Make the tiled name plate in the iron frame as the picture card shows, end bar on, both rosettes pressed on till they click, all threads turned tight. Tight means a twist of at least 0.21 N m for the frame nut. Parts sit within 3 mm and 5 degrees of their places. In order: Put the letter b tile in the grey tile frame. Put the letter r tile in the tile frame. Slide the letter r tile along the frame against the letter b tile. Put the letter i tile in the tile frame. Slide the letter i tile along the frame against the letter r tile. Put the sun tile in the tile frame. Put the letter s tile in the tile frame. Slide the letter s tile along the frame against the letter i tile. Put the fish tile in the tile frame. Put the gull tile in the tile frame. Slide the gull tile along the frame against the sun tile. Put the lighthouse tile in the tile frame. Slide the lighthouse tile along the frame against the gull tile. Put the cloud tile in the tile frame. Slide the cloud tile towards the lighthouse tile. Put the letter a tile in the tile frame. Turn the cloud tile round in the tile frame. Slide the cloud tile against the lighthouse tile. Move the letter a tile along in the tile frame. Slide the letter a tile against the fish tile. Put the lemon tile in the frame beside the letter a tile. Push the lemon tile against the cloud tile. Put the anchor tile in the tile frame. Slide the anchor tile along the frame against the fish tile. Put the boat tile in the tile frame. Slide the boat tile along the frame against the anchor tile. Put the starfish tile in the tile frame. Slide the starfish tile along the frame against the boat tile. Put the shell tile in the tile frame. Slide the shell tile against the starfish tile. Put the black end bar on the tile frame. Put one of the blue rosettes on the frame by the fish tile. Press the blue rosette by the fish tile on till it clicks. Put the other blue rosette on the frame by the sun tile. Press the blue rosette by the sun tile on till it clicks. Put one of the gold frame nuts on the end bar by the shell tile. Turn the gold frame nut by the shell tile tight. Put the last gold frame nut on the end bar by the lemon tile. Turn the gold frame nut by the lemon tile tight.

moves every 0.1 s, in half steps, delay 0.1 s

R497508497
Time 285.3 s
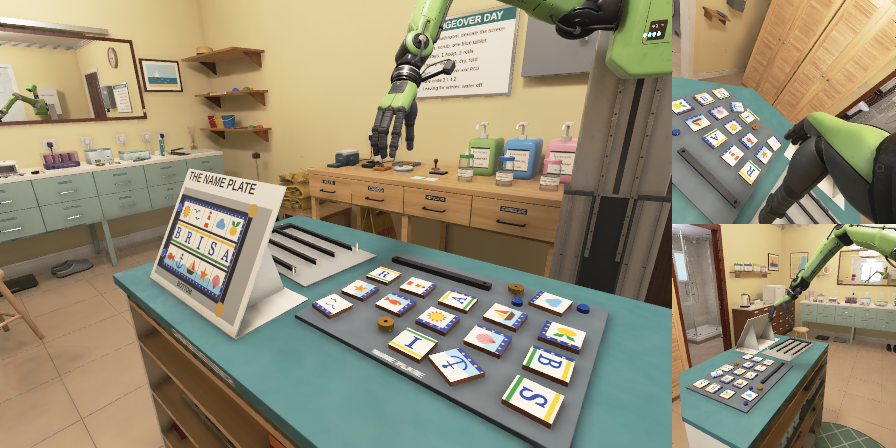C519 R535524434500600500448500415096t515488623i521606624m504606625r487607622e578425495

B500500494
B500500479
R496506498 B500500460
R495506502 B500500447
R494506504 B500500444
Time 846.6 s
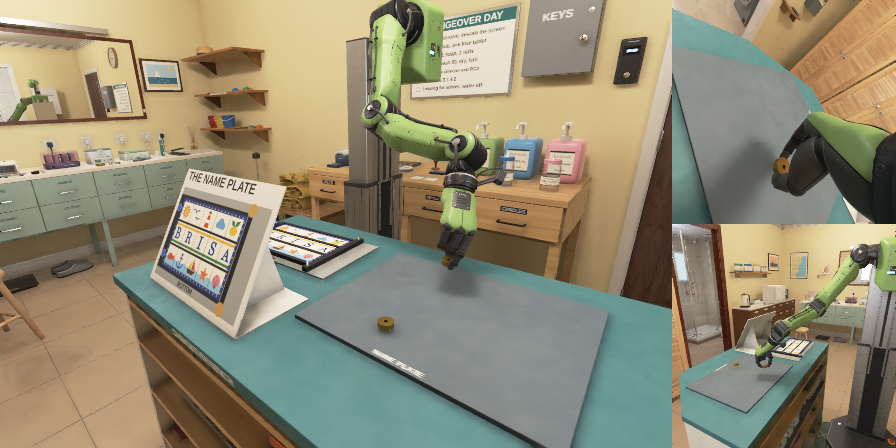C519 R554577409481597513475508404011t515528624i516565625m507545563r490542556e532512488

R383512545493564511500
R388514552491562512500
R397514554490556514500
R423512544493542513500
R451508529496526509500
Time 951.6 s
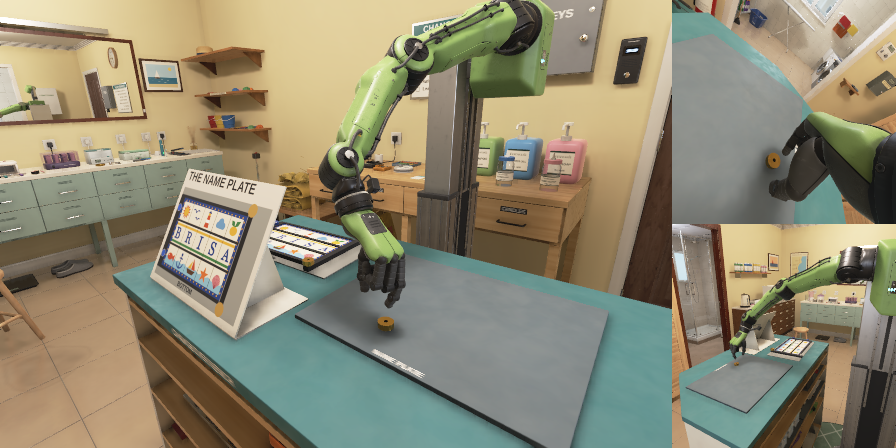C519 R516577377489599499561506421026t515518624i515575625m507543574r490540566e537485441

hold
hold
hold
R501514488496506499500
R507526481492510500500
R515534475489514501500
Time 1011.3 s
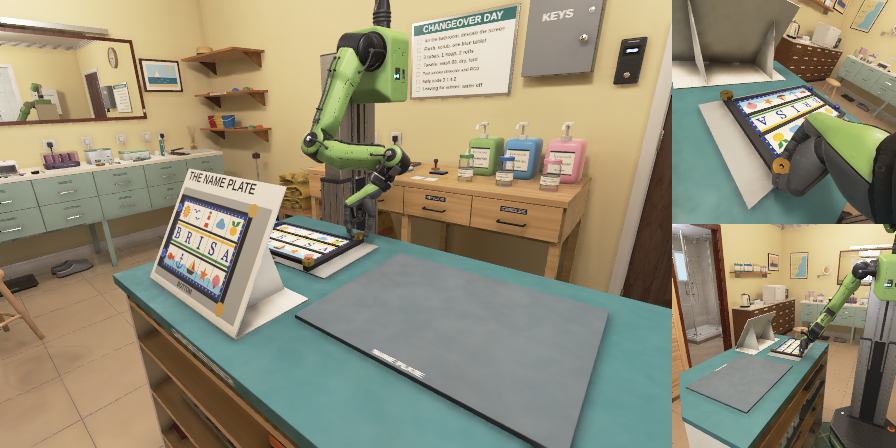C519 R514585473500596472401504513013t515527624i515565626m507545563r490543556e486532532

Rt500497500i500503500
Rt500496500i500503500
Rt500495500i500507499m500499505r500499504
Rt500497501i500505500m500499506r500499505
R502504500i500503500m499500506r500499505
Rm499500506r500499506
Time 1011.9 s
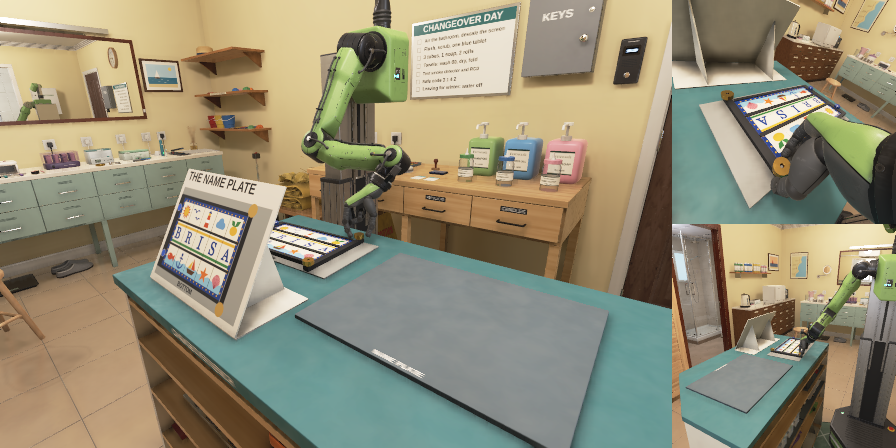C519 R514584473500596472401504513021t515522624i515572625m507544567r490541559e486532532

R502504500502498500500m500500505r500499505
R502504499512478503500m500500502
R501504494523452507500m500500502r500500502
R502504492527424508500
R504506493527404508500
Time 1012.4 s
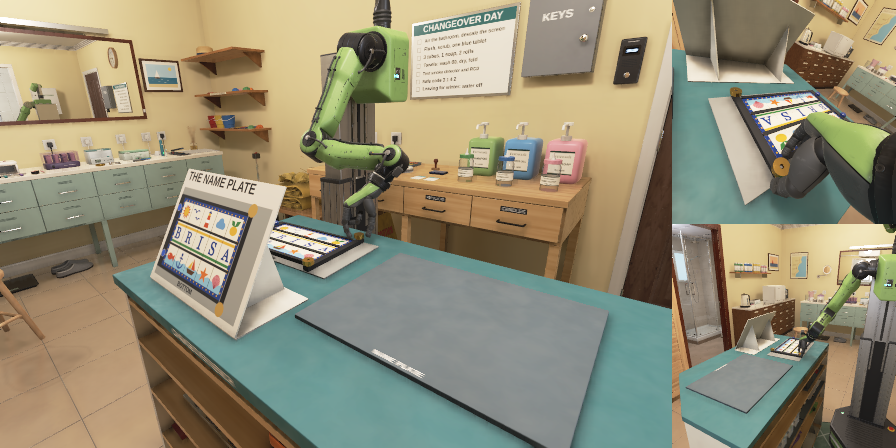C519 R514584472501598480400501497022t515522625i515573626m506544573r490540565e485532532

R501506496519394508500m500500501
R502506499507390506500
R502506500495396497500
R501506502487404485500
R501506502492402484500
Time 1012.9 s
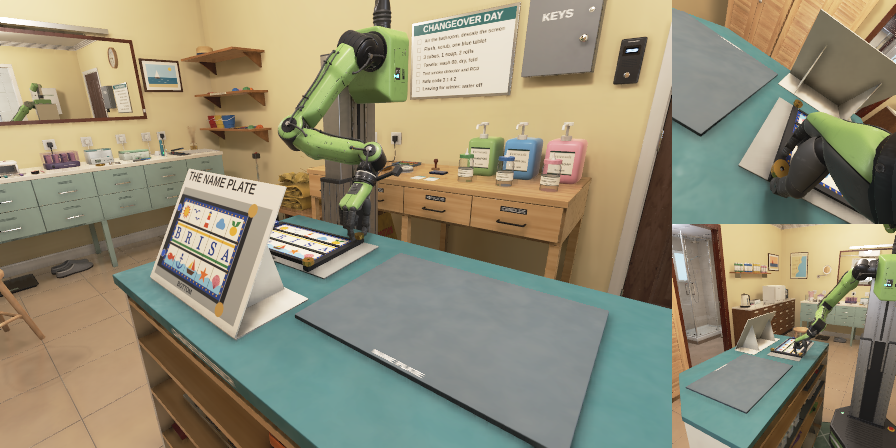C519 R514585471505600495440499420021t515522625i515573626m506543574r490540566e466520534

R502506500498394489500
R504508499503392495500
R504508499503396495500
R505504497501414496500
R505504497496436499500
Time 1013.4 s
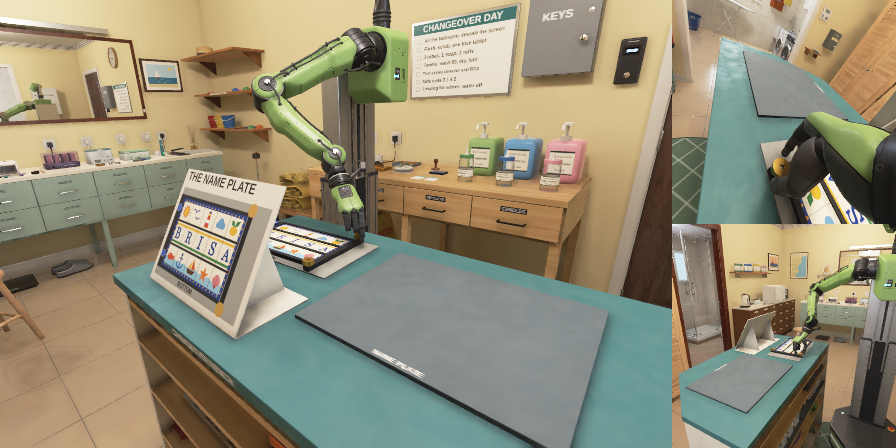C519 R514585472515599504527500404022t515522625i515573626m506543574r490540566e451491521

R505504497496466501500
R503506497498488500500
R503508497500498500500
hold
hold
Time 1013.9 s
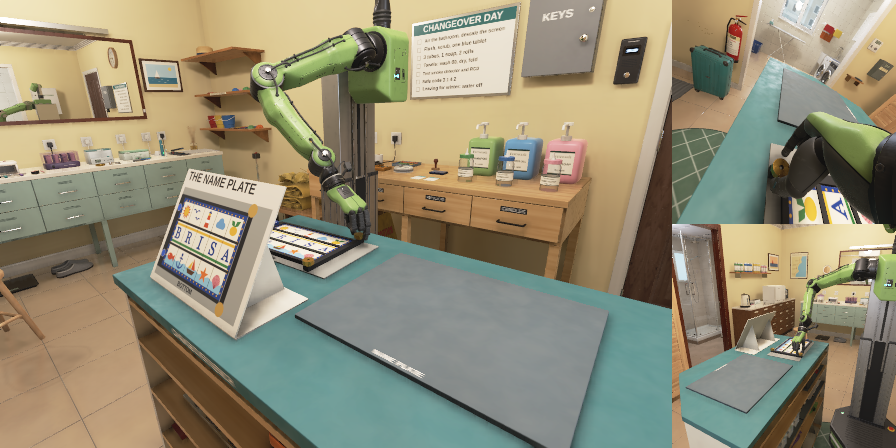C519 R514584472514599506555498416022t515522625i515573626m506543574r490540566e452486517

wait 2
Rt500508500i500492500
Rt500513500i500487500
Rt500504500i500494500
Rt501505498i501496498m500500499r500500499
Rt501510497i501493497m500500497r500500497
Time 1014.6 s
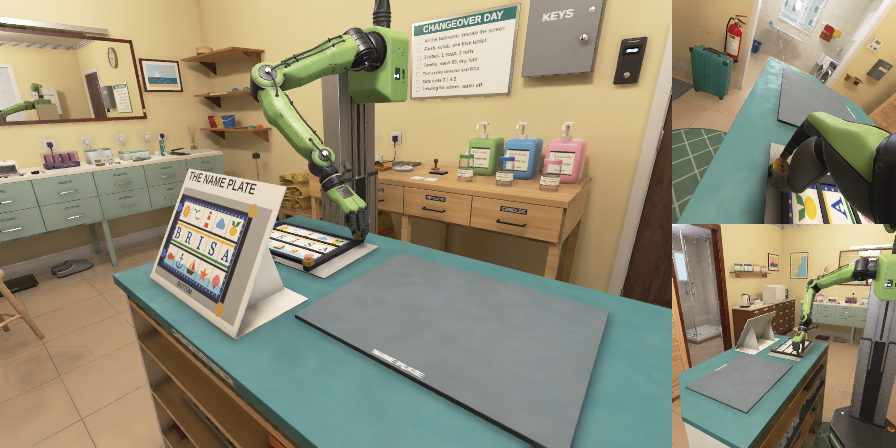C519 R514584472514599506555498416013t515527625i515565626m506543574r490540566e452486517

Rt501513496i501490496
R505508497502506500500m500500497r500500497
R505506497504524499500t501514496i501490497m500500497r500500497
R505506495506548499500m500500497r500500497
R503506497502576500500t502513497m500500497r500500497
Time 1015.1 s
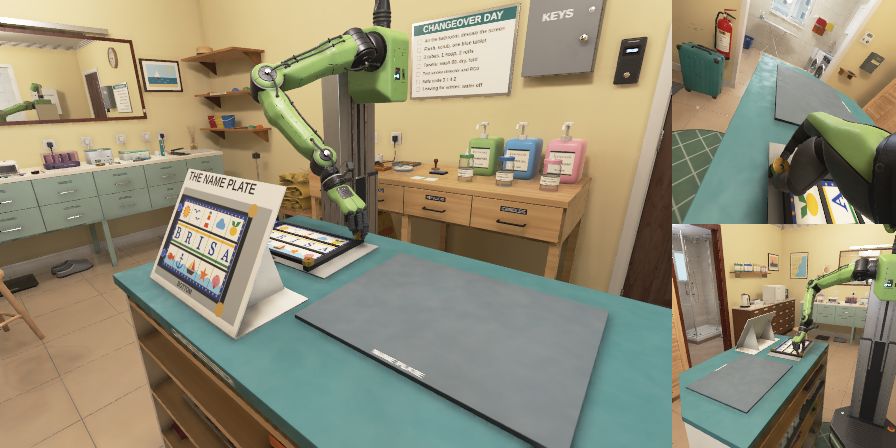C519 R514585472515599507545499411011t514528624i515564625m506544570r490540561e452486517

R502504499500596502500m500500497r500500497
R501504502498608501500
R502506500499608506500m500500497r500501498
R504506499505602515500
R507504497510598517500
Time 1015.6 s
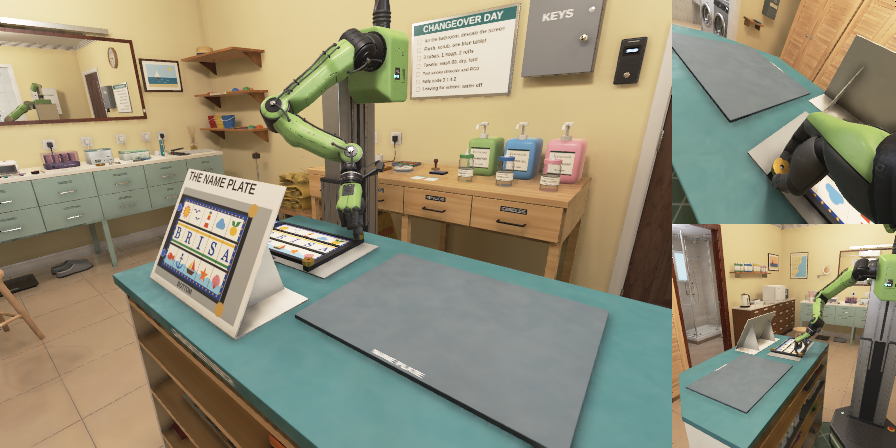C519 R514585472513599494461499408011t514527624i515563624m507544565r490541558e456507531

R506504499508600508500m500501498r499501499
R504504501500608500500
R503504503489612495500
R505504505479606493500t504514496r500502499
R505504505471588491500
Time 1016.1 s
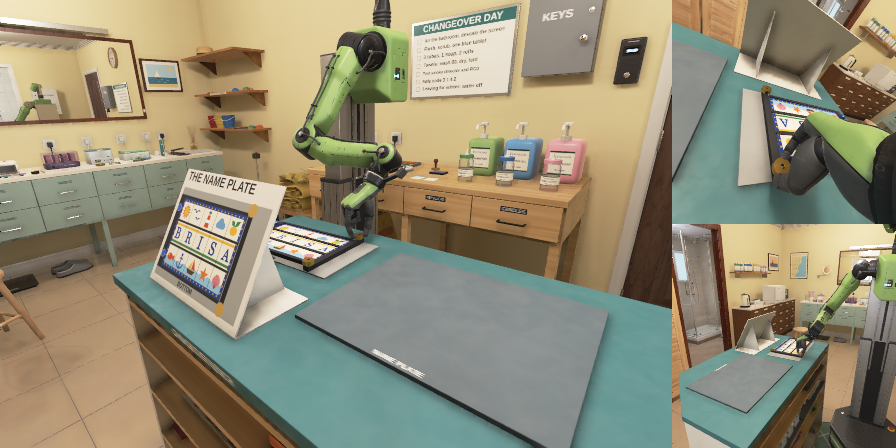C519 R514585472503599488403500476011t513528624i515564625m507545563r489542556e480529533

R503504505473564494500
R503504503484534496500t504511497i502488497
hold
hold
Rt503511497i501490497
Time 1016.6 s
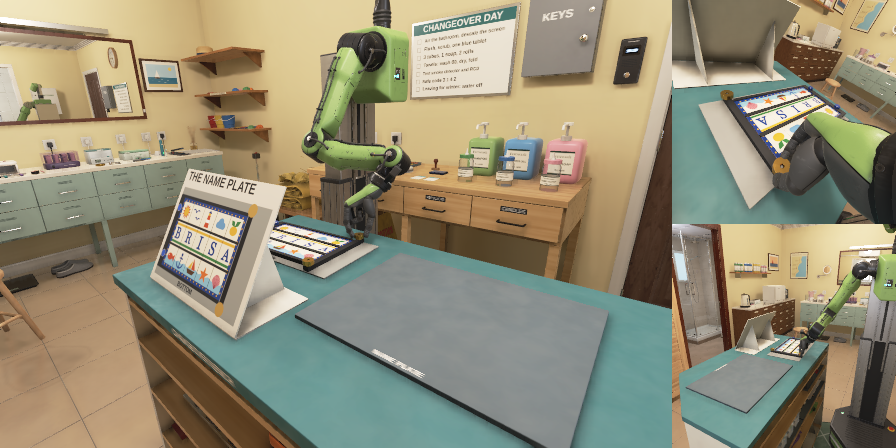C519 R514585473500596473401503513011t514529624i515565625m507545563r490544556e487532532

Rt501505499i500496499
Rt499500500i500501500
Rt500498500i500502500
Rt500497500i500503500
Rt501496500i500504500
Rt501495500i500505500m500499504r500498503
Ri500503500m500500506r500497506
Rm500500506r500497506
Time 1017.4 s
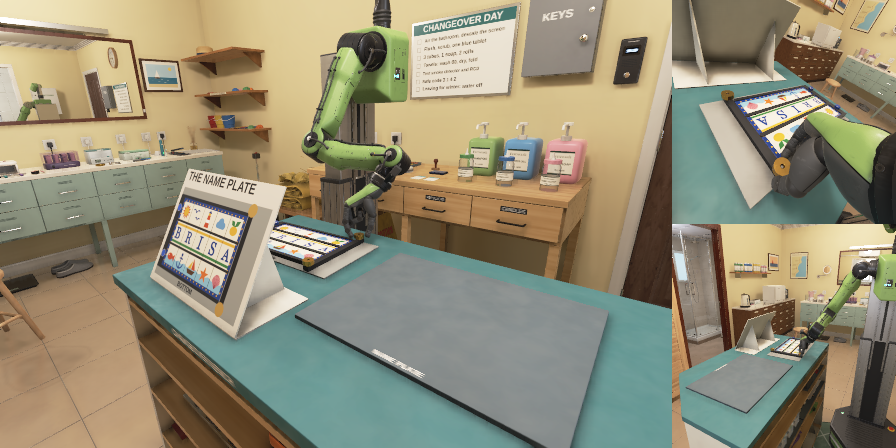C519 R514585472500596473401503513019t514524624i515570625m507544564r490543556e487532532

R502506499508482502500t501499500i500501500m500500506r500499506
R501504496519458507500m500499505r500500505
R499504494527430508500
R501504494527408508500
R501504496519394508500m500500501
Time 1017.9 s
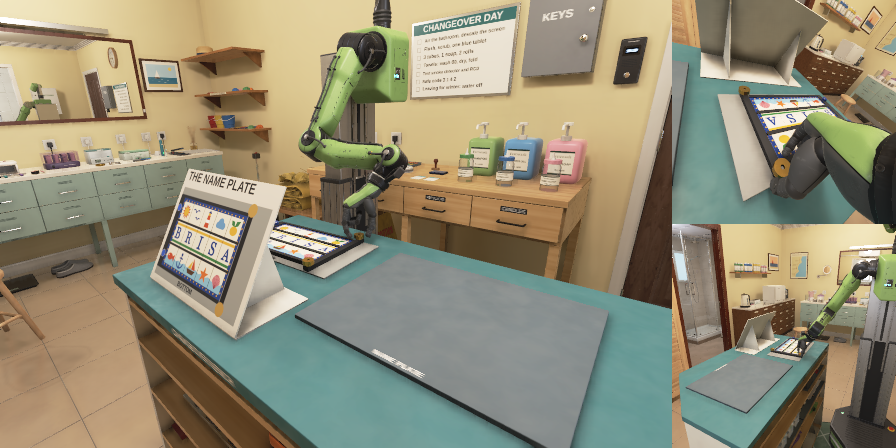C519 R514585472502599484401500486021t515522624i515572625m507543573r490541565e483531532

R502504499509388506500
R504506501497392497500
R501508502489400487500
R501506502492400484500
R504506501498394489500
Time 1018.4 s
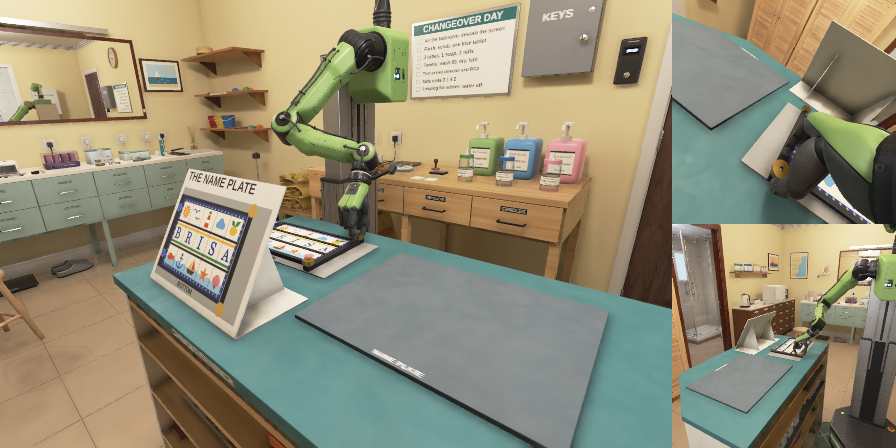C519 R514585471509599494453499412022t515521624i515573625m507543574r490541566e461514533

R506508499501392494500
R505508497503396495500
R503504495501414496500
R503504497496436499500
R502506499496462501500
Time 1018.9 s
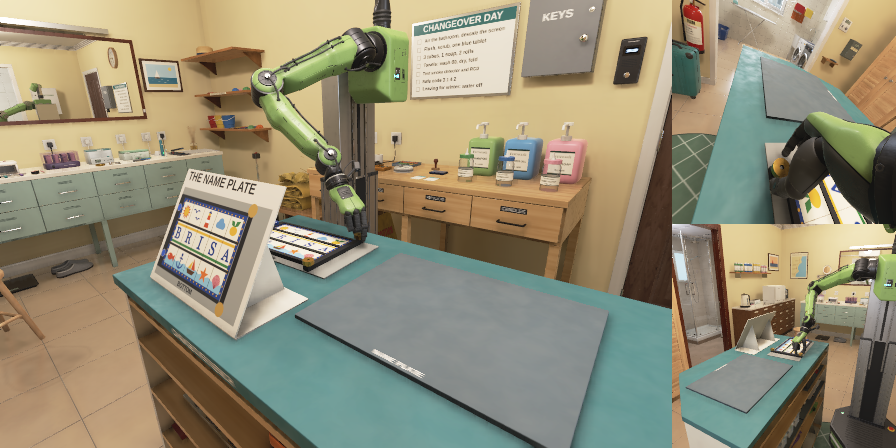C519 R514585472515599506539500408022t515521624i515573625m507543574r490541566e452488519

R502506499498484501500
hold
R505508495500500500500
hold
Ri500501500
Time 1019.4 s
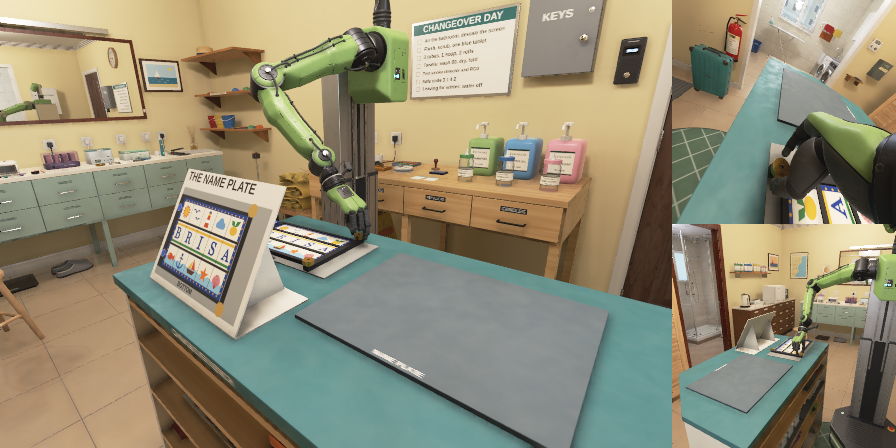C519 R514584472514599506555498416022t515521624i515573625m507543574r490541566e452486517

Rt500509500i500492500
Rt500512500i500490500
Rt500511500i501489500
Rt500501499i500501500
Rt501505498i501498499m500500499r500500499
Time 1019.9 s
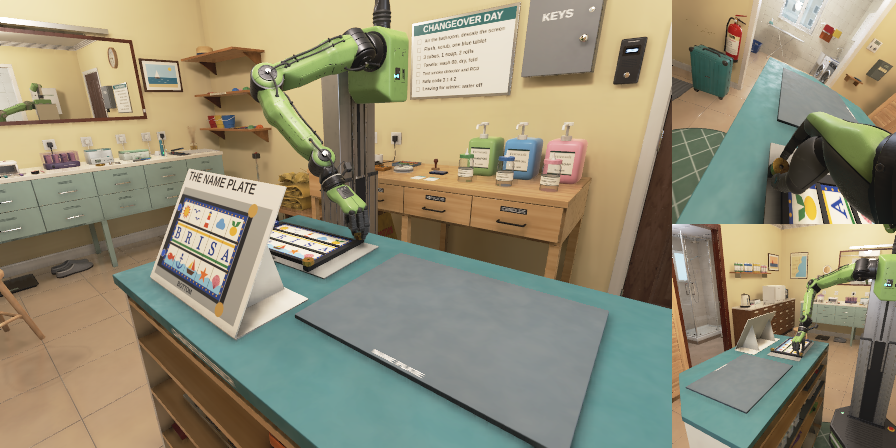C519 R514584472514599506555498416012t515527625i515565625m507543574r490541566e452486517

Rt501510497i501493497m500500497r500500497
Rt501512497i501491497
Rt501514497i501490498m500500497r500500497
R505508497502510499500i501491498m500500497r500500497
R503508495507528497500m500500497
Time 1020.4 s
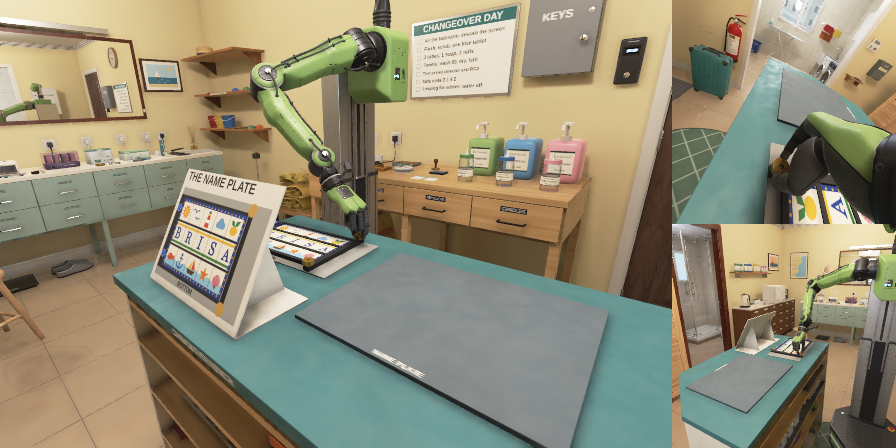C519 R514585472514599506554498416011t515527624i516564625m507543570r490541562e452486517

R503508495506556499500m500500497r500501497
R503506497501580502500m500500497r500501497
R502506500499598504500
R501506502498608501500m500500497r500501497
R502506500501608506500
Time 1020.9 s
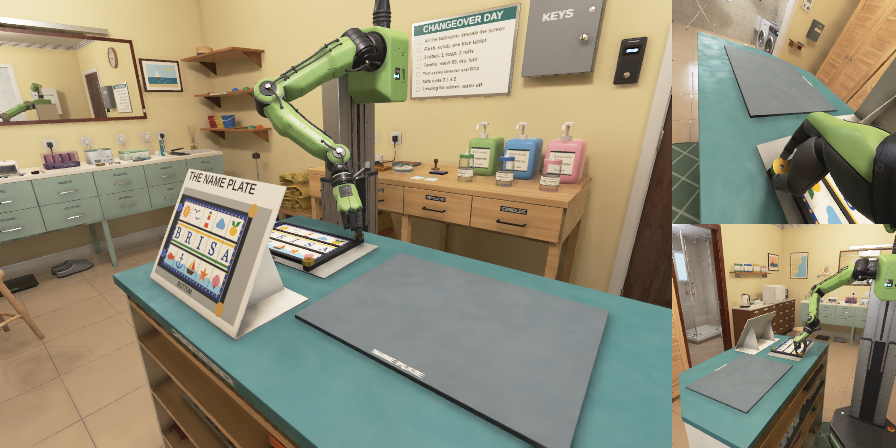C519 R514585472516599499495500400011t514527624i516564625m507543566r490542558e452496525

R504506499505602515500
R505506497511600515500t503514497m500501498r500501499
R504506499509606506500
R504504501498610500500
R503504503485612494500
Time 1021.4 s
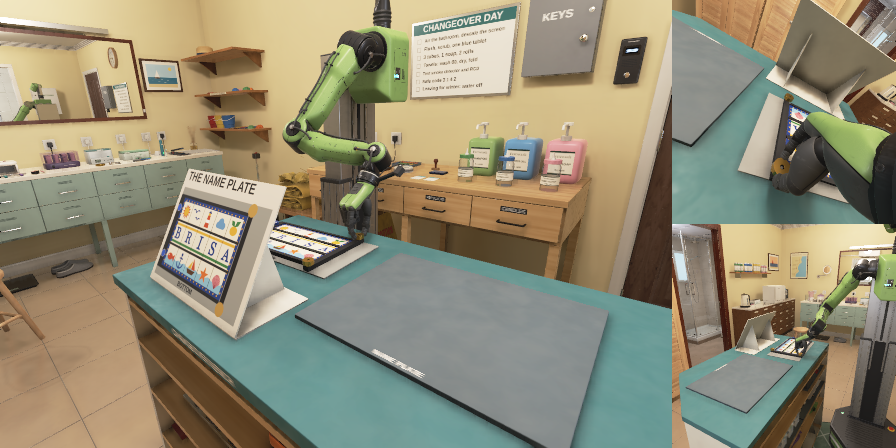C519 R514585472505600494417500445012t513528624i515564625m507544563r490543556e472525534

R503506505477602493500
R503506505473582494500
R503506503477556495500
R504506501486528497500
Rt504510497i501492498m500501500
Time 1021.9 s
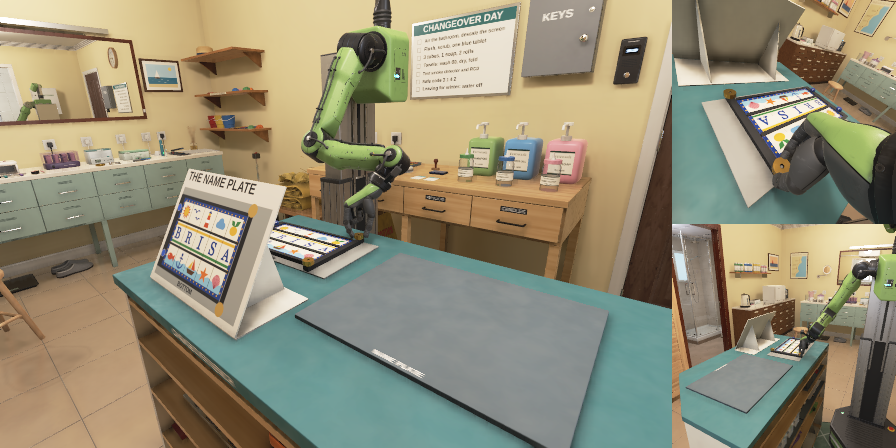C519 R514585473500596473401503512011t514528624i515565625m507544562r490543556e486532532

Rt504511497i501490498
Rt504512496i501490497
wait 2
Rt502506499i501495499
Rt500500501i500500501
Rt500499500i500502500
Rt500498500i500503500
Rt501497500i500504500
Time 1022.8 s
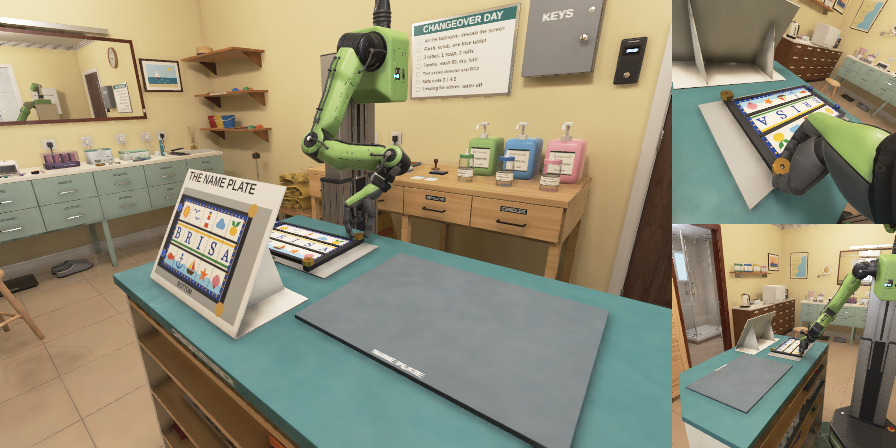C519 R514585472500596472401503514014t513527625i515566625m507545562r490543556e487532532

Rt501494500i500505500m500499503r500499502
Rt501496500m500499506r500499505
Rr500499506
Rm499500506r500499505
Rm499500505r500499505
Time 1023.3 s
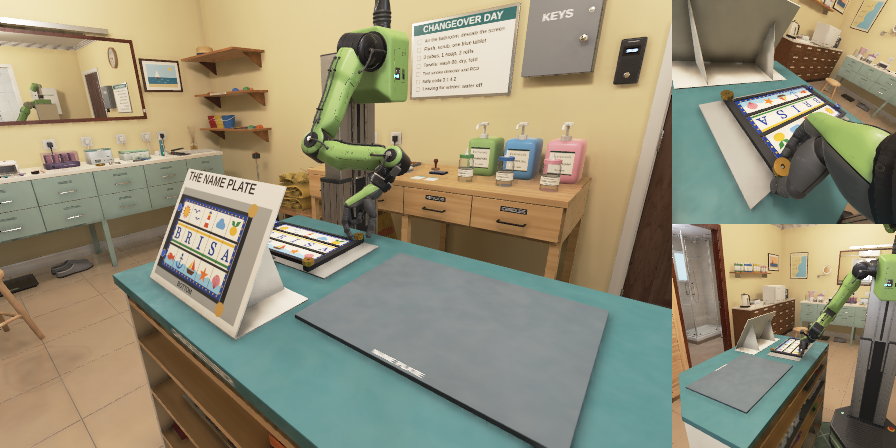C519 R514585472500596472401504514021t514521624i515572625m507544568r490542560e487532532

R502504499508486502500m500499505r500498504
R503504497519462507500
R501502494525434508500m500500502
R501504494527408508500r500500501
R501504496521392507500
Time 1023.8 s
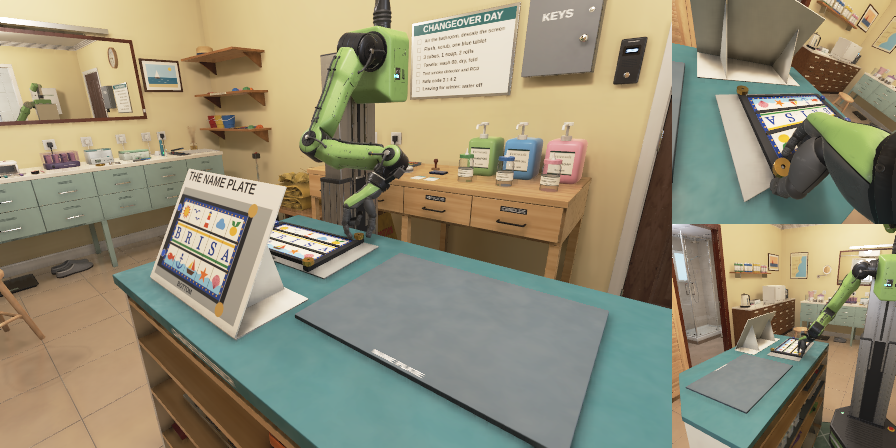C519 R514585472502599483401500489021t515521624i515572625m507543574r490540565e484531532

R502506499509388506500
R502506500498392500500
R501506502490400489500
R502506500492402484500
R504506501497396487500
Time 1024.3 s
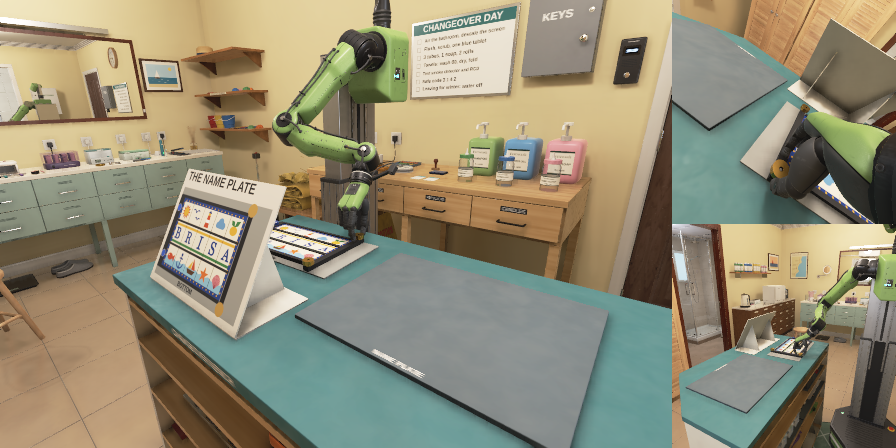C519 R513585471509599494451499413022t515521624i515572625m506544574r490540566e461515533

R504508499502392492500
R505510497504398491500
R503506495502412492500
R503504497496432499500
R504504499492456506500
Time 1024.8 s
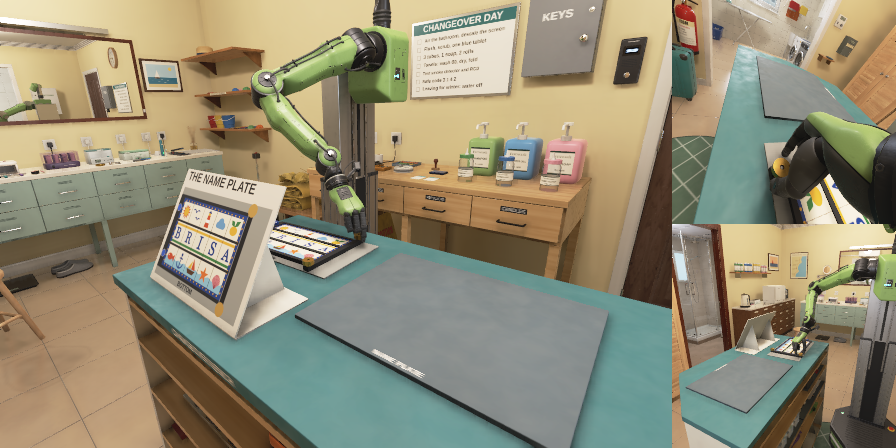C519 R514585472517598506537500407022t515521624i515572625m506544574r490540566e451489519

R504506499493480504500
R505506497498494501500
hold
hold
hold
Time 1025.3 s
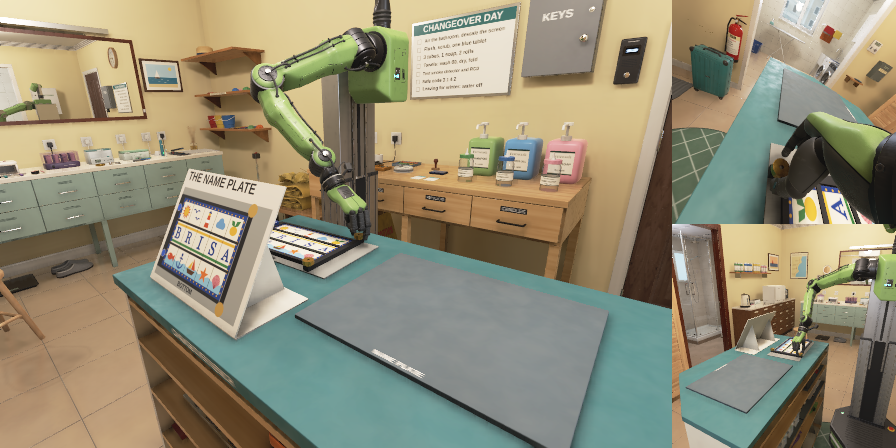C519 R514585472513599506555497416022t515521624i515572625m506544574r490540566e452486517

Rt500503500i500499500
Rt500511500i500490500
Rt500512500i500489500
Rt500507500i500489500
Rt501504498i501501499r500500499
Rt501508497i501496498m500500497r500500497
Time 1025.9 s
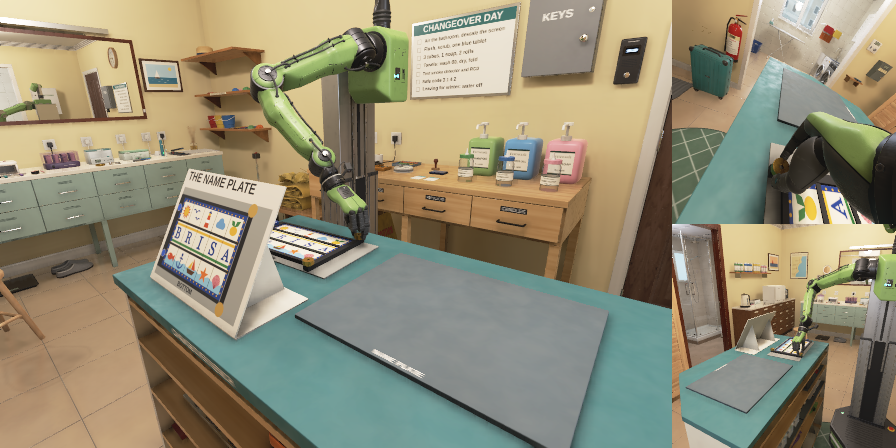C519 R514585472514599506555497416013t514526625i515565626m506544574r490540566e452486517

R503508495500502500500t502511496i502494497
R503508495505514497500t502512497i501493498m500500497r500500497
R503508495510532492500i501493498m500500497r500500497
R503508495507556496500t501513497i500491498m500500497
R503506497501578504500m500500497r500500497
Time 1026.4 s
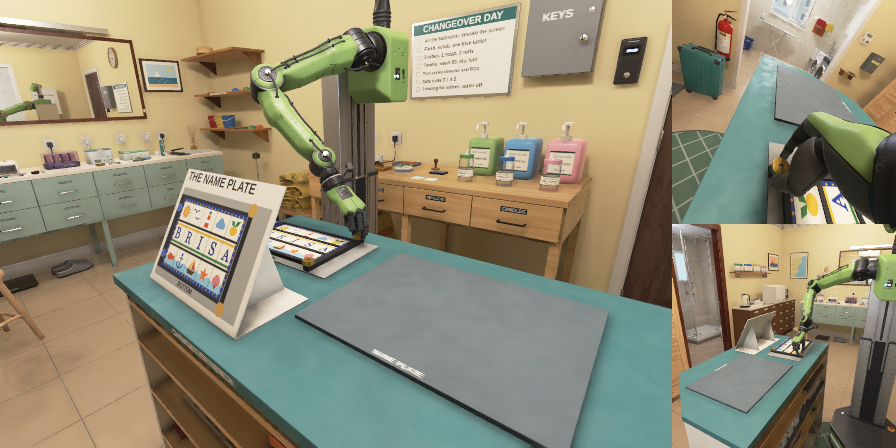C519 R514585472517598507546499411012t515527624i516564625m506544570r490540562e452487518

R502504500498598508500m500500497r500501497
R502504500497608503500t502515497i501493498m500500497
R504506501500608508500m500500497r500501497
R504506499507600516500
R504506499511600515500t503515496m500501497r500501498
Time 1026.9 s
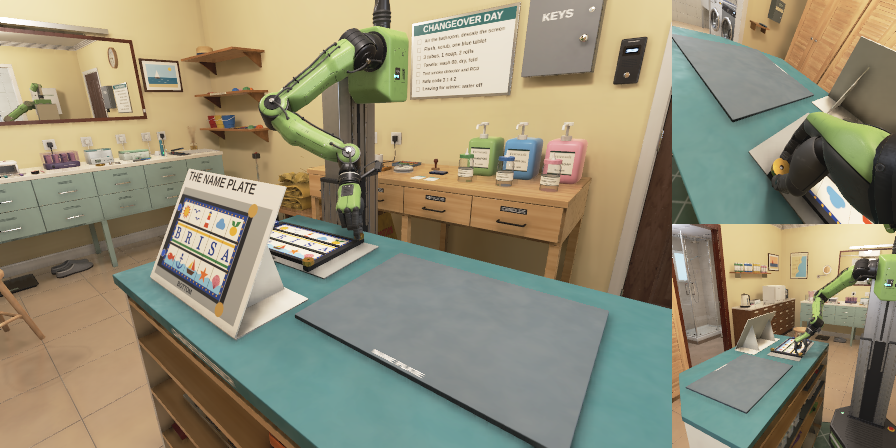C519 R514585472514599494465499406013t514526625i516563624m506544566r490541558e457509532

R505506497507606506500
R504504499496610499500
R503504503485614494500
R503504505477602493500
R503506505473582494500
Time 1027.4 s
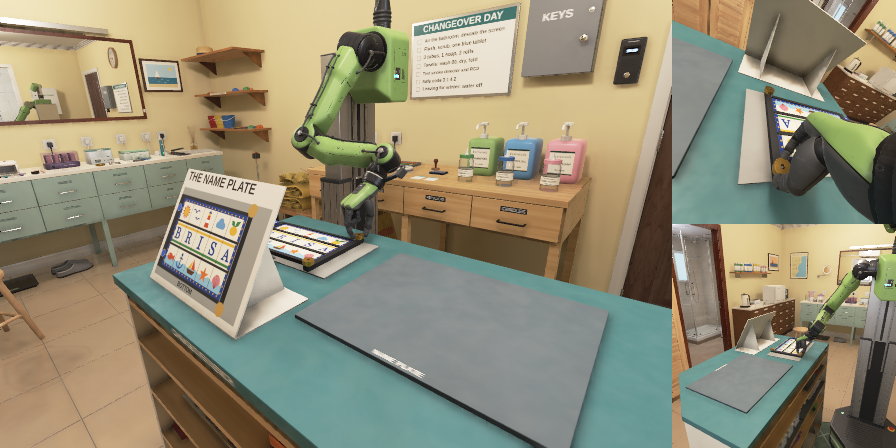C519 R514585472504599488404500472012t514528624i515565625m506545563r490542556e481530532

R503504503477554495500
R503504503488526497500
Rt504510498i501492498r500501500
Rt504506499i501496499
Rt504507499i501495499
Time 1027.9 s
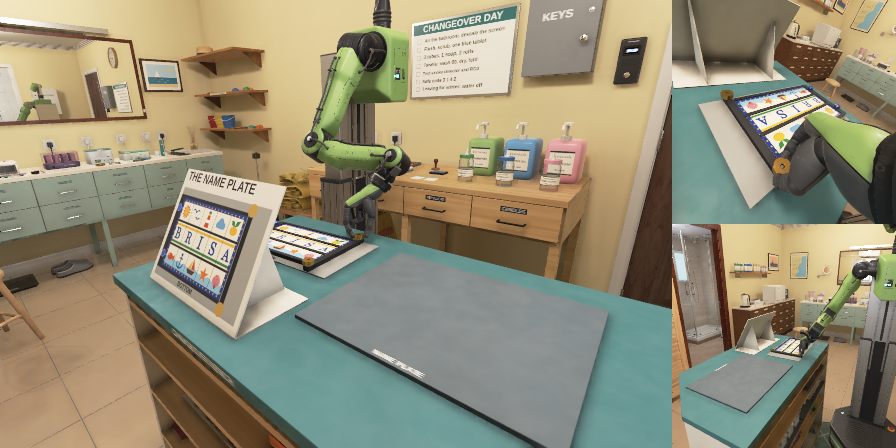C519 R514585472500596472401503513012t514528624i515565625m506545563r490542556e487533532

Rt504509498i501494499
Rt503508498i500495499
Rt501504499i500498499
Rt500499500i500500499
Rt500498500i500502500
Rt500497500i500503500
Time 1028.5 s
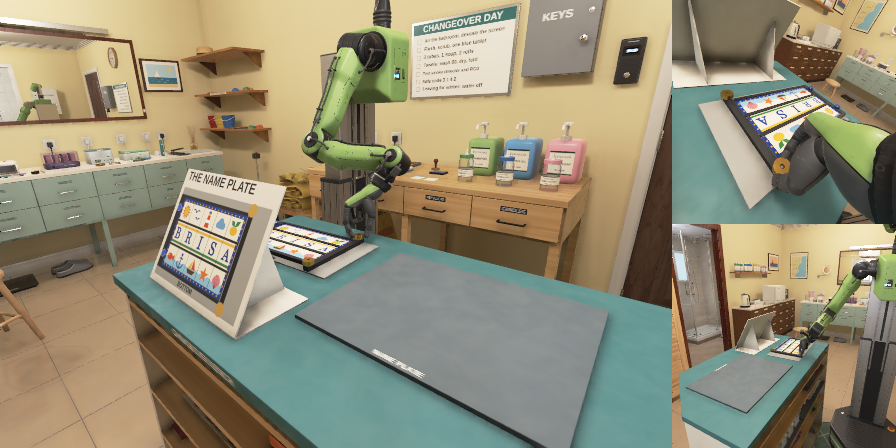C519 R514585472499596473401503513014t514526624i515566624m506545563r490543556e487533532

Rt500496500i500504501
Rt500496500m500500501
Ri500502500m500499505r500498504
Rt501498500i500502500m500498507r500497506
Rt501499500m500498508r500497507
Rm500500506r500499506
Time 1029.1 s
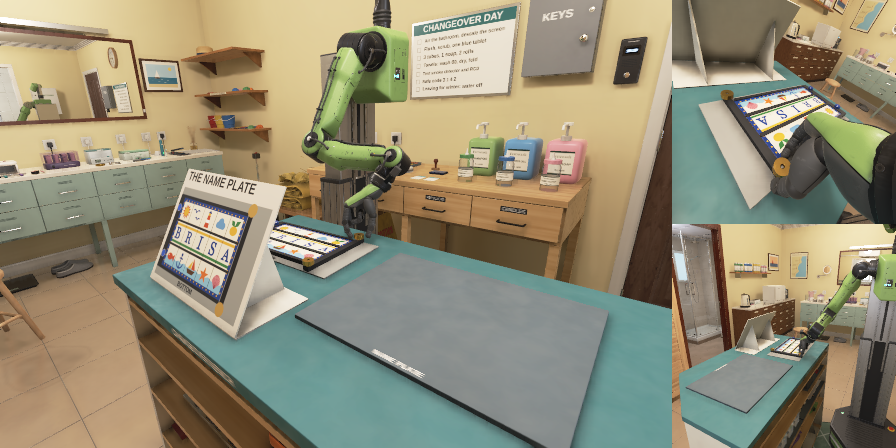C519 R514585472499596473401503513021t514522624i515571625m506544567r490541559e487533532

R502504499508484502500m500501504
R501504496519456505500
R499504494527426508500r500500501
R501504494529402509500m500500501
R501504494519388508500
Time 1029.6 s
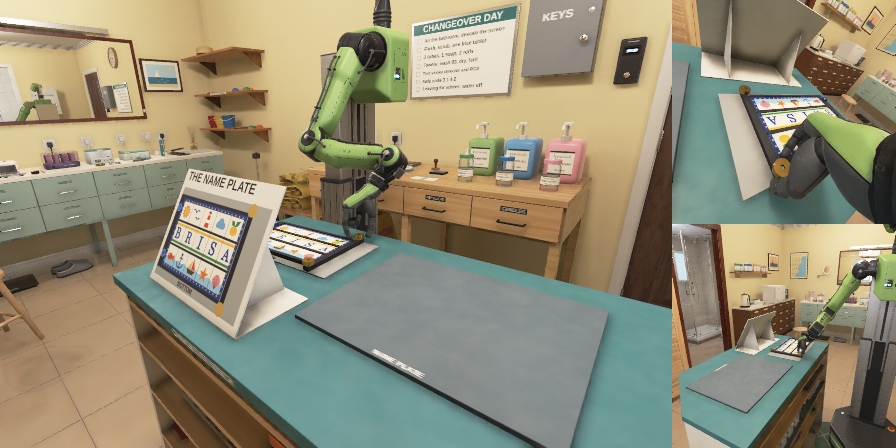C519 R514585472503599484401500485022t515521624i515572625m507544573r490540565e483531532

R503504497505384503500
R502506500495390497500
R501506502490400489500
R501506502493408484500
R503506503498416489500
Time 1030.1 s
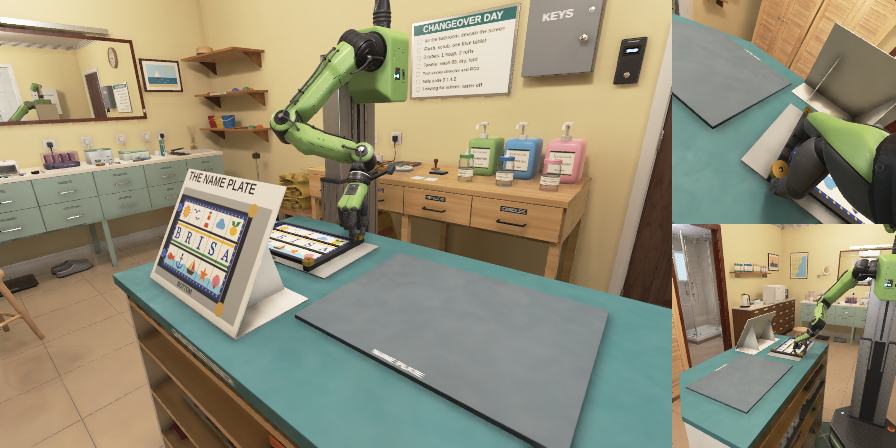C519 R513585471509599494456499410022t515521624i515572625m507544574r490540566e460513533

R503506503501432494500
R501504502500462498500
hold
hold
hold
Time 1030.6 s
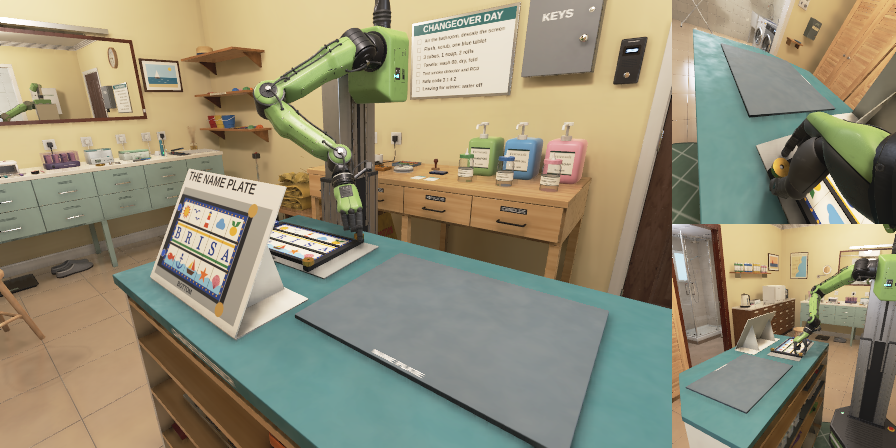C519 R514585472515599500502500400022t515521624i515572625m507544574r490540566e452497526

R500504498
hold
R500504498500500500500
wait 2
Rt500507500i500494500
Rt500512500i500489500
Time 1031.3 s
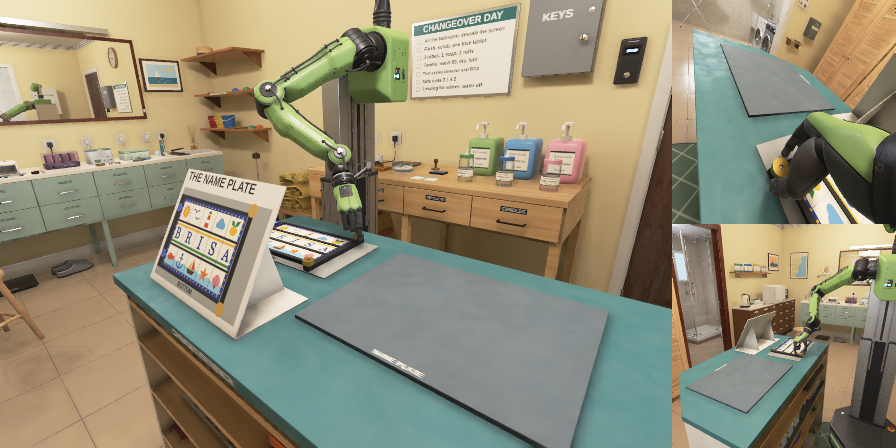C519 R514585472516599500502500400022t515521624i515572625m507544574r490540566e452497525

Rt500512500i500489500
Rt500502499i500498499
Rt501506498i501496498m500500498r500501498
Rt501511496i502491496m500500497r500500497
R500504498500510500500
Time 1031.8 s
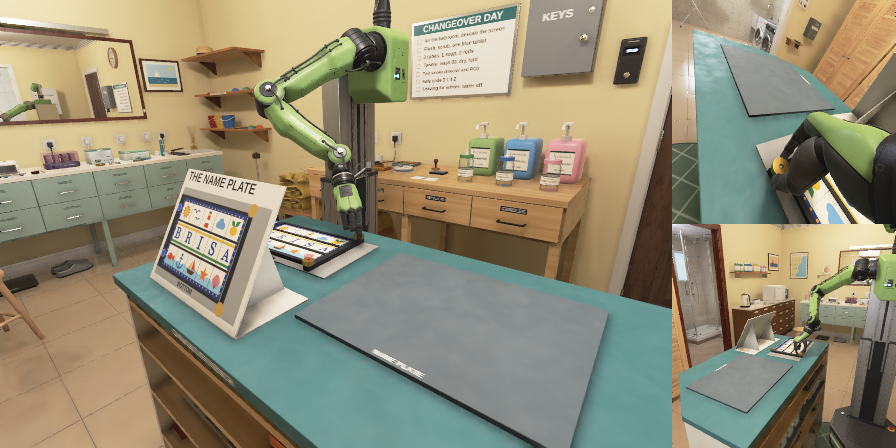C519 R514585472515599500502500400012t515527625i515565625m507544574r490540565e452497525

R500504498499536498500t501513496i501490497m500500497r500500497
R500504500498562501500t501513497m500500497r500500497
R502504500500582508500t502514497m500500497
R504504499505592514500m500500497r500501497
R504504499509598512500i501492498m500500497
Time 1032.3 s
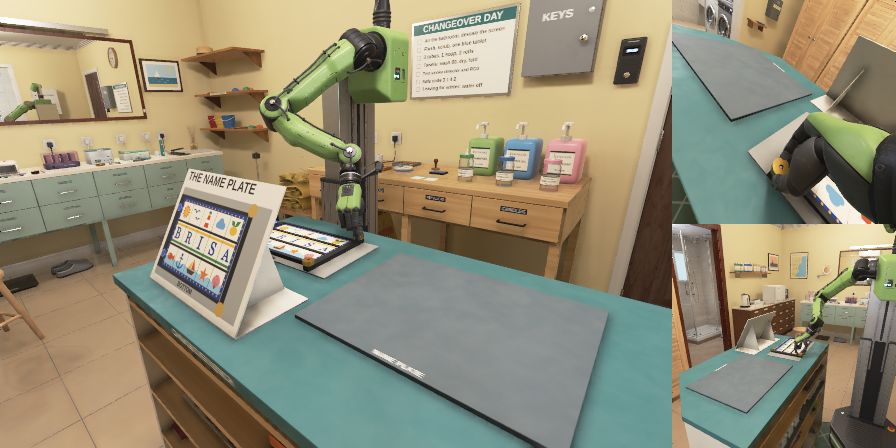C519 R514585472513599494464499407012t514526624i516562624m507544569r490540560e457509532

R504504499508604508500
R503504503498608500500t505514497m500500497r500501498
R503504505487604495500
R501504504481588493500
R501504504481566495500t509513497i501490497m500501498r500501499
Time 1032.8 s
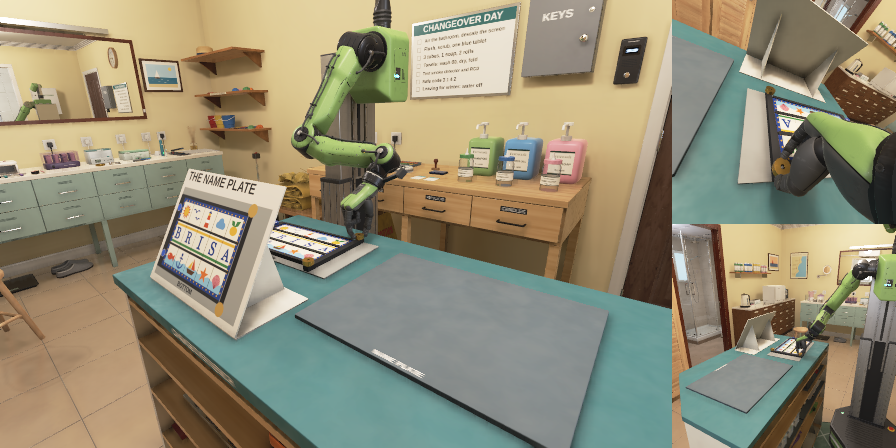C519 R514585472504599489405500470011t511528624i516564625m507544564r490542557e480529533

R501504504488538499500
hold
Rt512514497i500490497
hold
hold
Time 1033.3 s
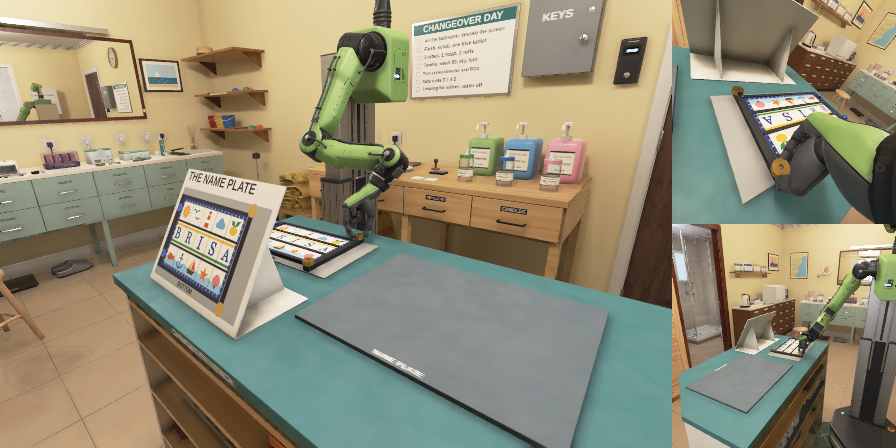C519 R514585473501598479400501500012t511527624i516564625m507545563r490543556e485532532

hold
Rt507509498i501494499
Rt502502500i500499500
Rt500499500i500501500
Rt500498500i500502500
R505506495t501497500i500504500
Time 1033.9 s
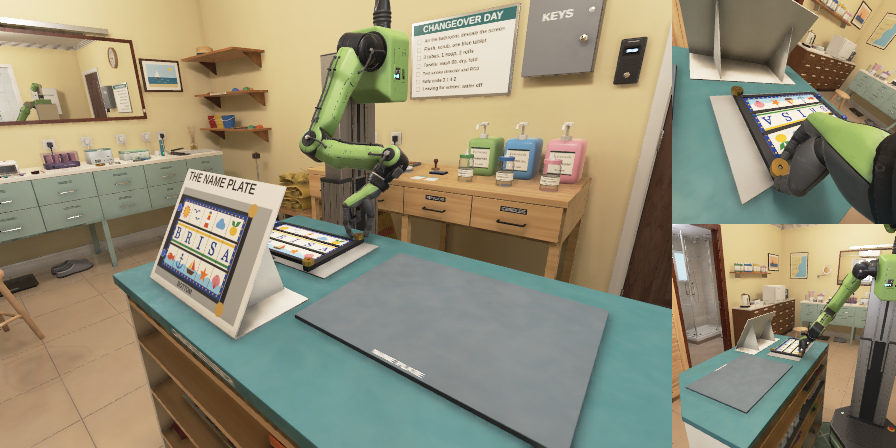C519 R513585473501598479400501500014t510526624i515564625m507545562r490543556e485532532

Rt502495500i500506500m500500501r500500501
Rt504496500m500499505r500498505
Rt503498500i500504500m500499506r500497506
Rm500500506r500498507
R504504501t501501500m499500506
